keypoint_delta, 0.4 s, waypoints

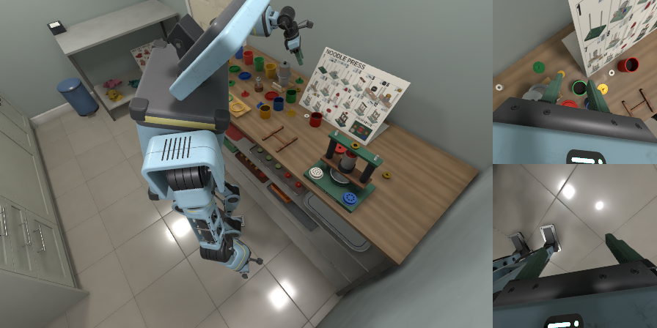R -109 1323 310, 0 100 0, 4 0 -100, 110. L 222 634 1109, 40 92 -4, -16 2 -99, 46. Base. Camera 1716, -6 80 60, 100 8 0

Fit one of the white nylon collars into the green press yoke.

R500500500 L468522641522495515498496517 B500500500
